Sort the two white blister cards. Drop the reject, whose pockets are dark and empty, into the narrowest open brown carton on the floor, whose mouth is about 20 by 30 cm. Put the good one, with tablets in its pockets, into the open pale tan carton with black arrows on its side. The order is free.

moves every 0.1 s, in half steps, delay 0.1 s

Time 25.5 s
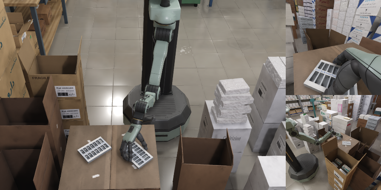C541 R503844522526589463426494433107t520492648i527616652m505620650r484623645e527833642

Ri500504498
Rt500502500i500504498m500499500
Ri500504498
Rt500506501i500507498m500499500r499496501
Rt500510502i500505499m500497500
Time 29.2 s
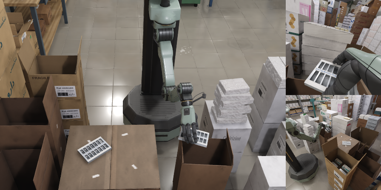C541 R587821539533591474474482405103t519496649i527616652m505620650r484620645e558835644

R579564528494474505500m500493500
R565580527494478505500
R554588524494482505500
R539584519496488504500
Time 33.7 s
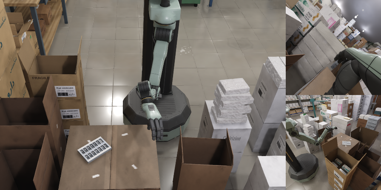C541 R523816535497590457537461415116t520482645i528631646m505631647r484632642e527835644

R398516492502494517500
R398516492503494516500
R400518491503492516500
R398520492505492517500
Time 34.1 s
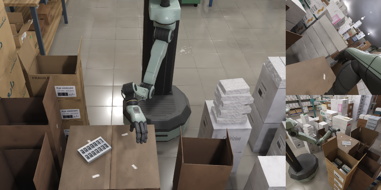C541 R500820534488590459546468417116t520482645i528631646m505631647r484632642e516830643

R400520493505492517500
R400522493505492517500
R400524493506494516500
R401526495506494516500
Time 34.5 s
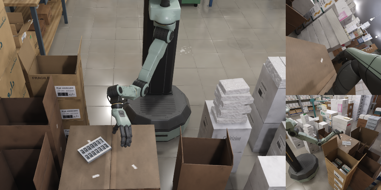C541 R477825532480590461556478420116t520482645i528631646m505631647r484632642e506823641

R402528496506492516500
R402530496508494515500
R407532498506494513500
R416532500505494514500
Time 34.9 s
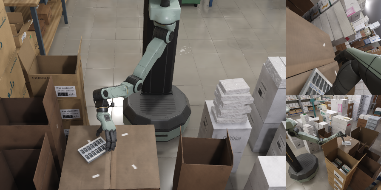C541 R454832531472590465562489422116t520482645i528631646m505631647r484632642e495813639

R435526499504496513500
R459518499
R479510500501500504500
R493504501
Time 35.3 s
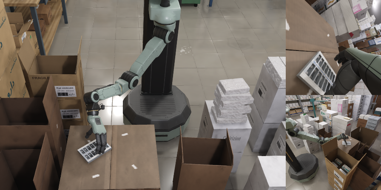C541 R441837532467588467564495424116t520482645i528631646m505631647r484632642e489804638

hold
R500500500500500500500
hold
hold
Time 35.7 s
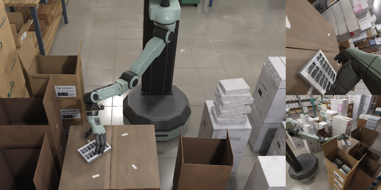C541 R441837532466588467565496424116t520482645i528631646m505631647r484632642e488803637

R503508500
R504516499500498500500
R503526497
R503530497
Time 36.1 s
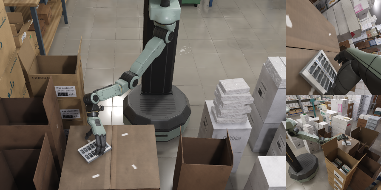C541 R441840532467588467565496424116t520482645i528631646m505631647r484632642e489804638

R503526497500498500500
R503520497
hold
hold
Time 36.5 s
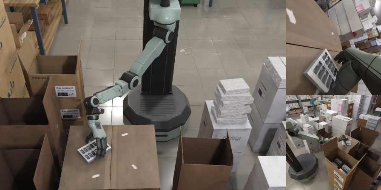C541 R442845531467588467566496425116t520482645i528631646m505631647r484632642e489804638

hold
Rt500504502i500498502m500495502r500497502
Rt500508503i500494503m500492502r500493503
Rt500510503i500491504m500489502r500490503
Rt499510502i500489503m500490501r500489501
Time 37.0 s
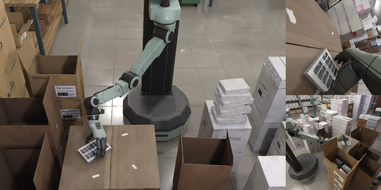C541 R442845531467588467566496425116t520485647i528629647m505627649r484629644e489804638

Rt499500500i500499500m500502500r500496500
Rt500503501i500499500m500502500r500498500
Rt500506502i500498501m500502500
Rt500511503i499494502m500494501r500498500
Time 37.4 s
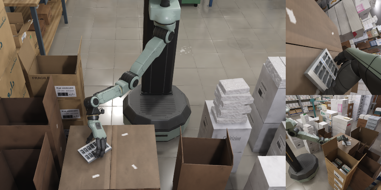C541 R442845531467588467566496425113t519491648i528623649m505623650r484620645e489804638

Rt500510502i499493502r500495500
Ri500492501
R500502500t501507501
hold
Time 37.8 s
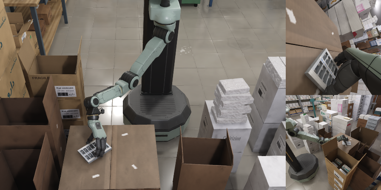C541 R442845531467588467566496425105t519496650i527621650m506618650r484616645e489804638

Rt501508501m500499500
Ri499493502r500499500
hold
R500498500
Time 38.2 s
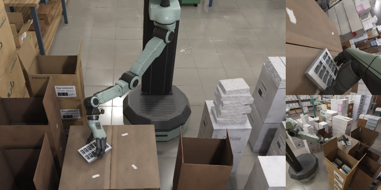C541 R442845531467588466566496425105t519496649i528621650m506617650r484615645e489804638

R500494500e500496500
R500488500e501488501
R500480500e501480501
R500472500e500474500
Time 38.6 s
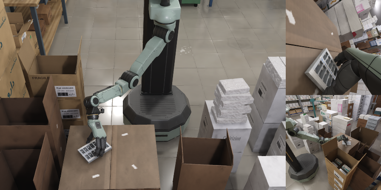C541 R442843531467588466566496425103t519497650i527620650m506617650r484614645e489803638

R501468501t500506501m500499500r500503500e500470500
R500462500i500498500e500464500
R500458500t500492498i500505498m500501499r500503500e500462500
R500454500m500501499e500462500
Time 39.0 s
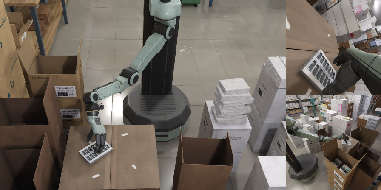C541 R442835531467588466566496425091t520504651i527613652m506616650r484617645e489797638

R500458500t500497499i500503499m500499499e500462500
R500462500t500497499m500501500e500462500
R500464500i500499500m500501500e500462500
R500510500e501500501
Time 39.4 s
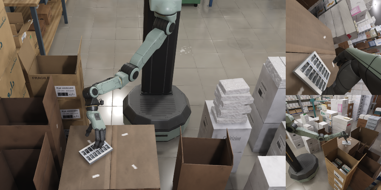C541 R442826531467588467566496425101t520497649i527617650m506617650r484618645e489788638

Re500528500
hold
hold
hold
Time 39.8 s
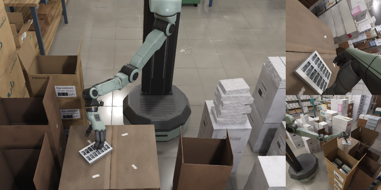C541 R442829531467588467566496425103t520495648i527617650m505618650r484618645e489790638

R503508500t500498500i500502500m500501500r500502500
R504518496t500495500i500505500m500505500r500505500
R506524495t500492499i500504500m500508500r500508500
R506526495500498500500t500490497i500509497m500510498r500510498
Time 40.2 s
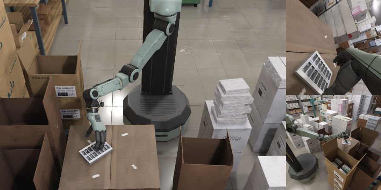C541 R442831531467588467566496425110t520492648i527621650m505620650r484621646e489790638

R506532495t500491496i500509496m500509497r500509497
R506532495
R506530495
R504528496
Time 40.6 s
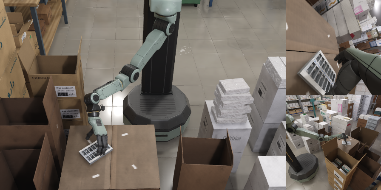C541 R444838529467588466567496425116t520482645i527630646m505631647r484631643e490790637

R503526497500498500500
R500522500
R500516500
R500512500
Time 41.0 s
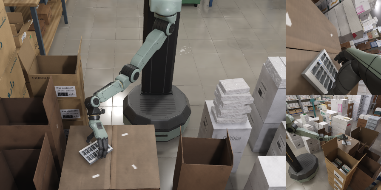C541 R444843529468588466567496426116t519481644i527630646m505631647r484632643e490789637

hold
hold
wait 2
R501504501t500502501i500499501m500499501r500498501
R501508501t500505503i500496503m500495503r500495503
